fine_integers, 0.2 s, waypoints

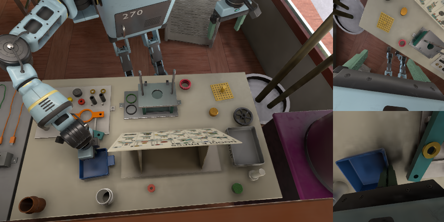R 556 -412 20, 1 0 -100, -97 23 -1, 2. L 411 212 321, 0 0 -100, 0 -100 0, 110. Base. Camera 871 -254 866, -39 21 -90, 41 91 4
55571,-41167,2001,-19440,24644,-76,231,41131,21161,32063,31414,-5,-6,11000,0,0,0

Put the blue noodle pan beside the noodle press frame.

55569,-41168,2401,-19433,24630,-95,0,41129,21163,32066,31416,-5,-10,11000,-2,-3,0
